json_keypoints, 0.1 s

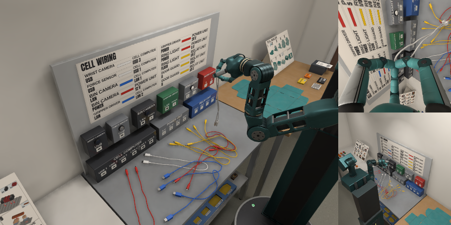R 141 -510 457, -5 -76 -64, 61 48 -62, 0, tips 0 -7 138, 8 4 138, -7 4 137. Base. Camera 1018 -64 976, -61 -50 -61, -64 77 1
{"arm": {"points": [147.4, -418.8, 534.8, 134.7, -515.1, 463.7, 147.0, -505.4, 451.2], "thumb": [0.0, -7.2, 137.6], "index": [7.7, 4.5, 138.1], "middle": [-6.7, 3.9, 137.2]}, "base": [0.0, 0.0, 0.000]}

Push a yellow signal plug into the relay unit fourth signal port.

{"arm": {"points": [147.5, -418.7, 535.0, 133.3, -516.2, 465.3, 148.6, -504.2, 449.9], "thumb": [0.0, 6.4, 125.9], "index": [-11.5, -6.1, 119.7], "middle": [11.5, -6.7, 120.5]}, "base": [-0.1, 0.0, 0.000]}
